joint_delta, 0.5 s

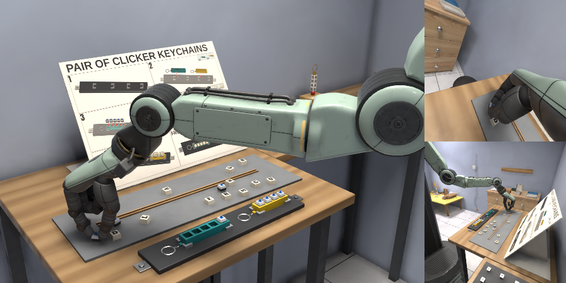R joints -42 25 67 -2 -55 3, 565 462 30, 0 0 -100, 77 64 0, 0, tips 20 44 148, 22 70 150, 8 52 83, -13 49 73. Torso joints 727. Base. Camera -148 647 486, 80 -47 -38, -51 -86 0

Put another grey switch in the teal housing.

R500416660432422611501t501505498i501495499m500501496r500501497 B500500500
